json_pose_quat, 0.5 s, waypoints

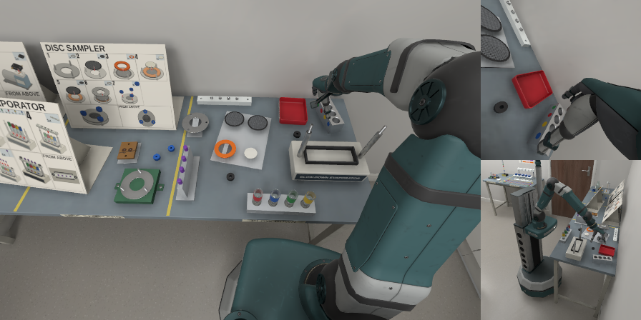R 623 60 922, 13 -26 -96, 89 45 0, 68, tips 15 -9 124, 15 103 125, 6 43 74. Base. Camera 7 190 1462, 51 13 -85, 25 -97 0
{"arm": {"position": [0.623, 0.060, 0.922], "rotation": [0.125, 0.517, 0.844, -0.075], "gripper": 0.068, "thumb": [0.015, -0.009, 0.124], "index": [0.015, 0.103, 0.125], "middle": [0.006, 0.043, 0.074]}, "base": [0.000, 0.000, 0.000]}

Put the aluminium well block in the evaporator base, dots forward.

{"arm": {"position": [0.699, -0.002, 0.862], "rotation": [0.146, 0.530, 0.829, -0.097], "gripper": 0.067, "thumb": [0.015, -0.010, 0.123], "index": [0.015, 0.102, 0.124]}}
